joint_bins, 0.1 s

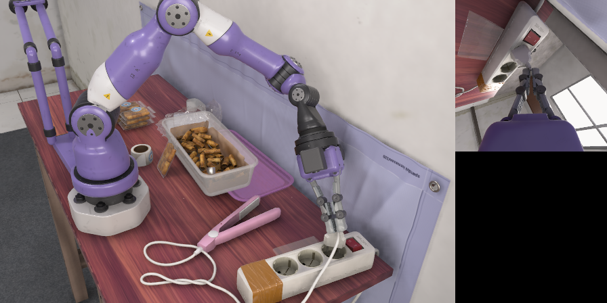R joints 30 35 95 45 28 -93, 251 -339 94, -16 -63 -76, 58 -68 45, 3. Camera -188 -721 565, 46 72 -52, 84 -54 0

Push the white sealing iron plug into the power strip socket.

143 123 125 99 142 129 0
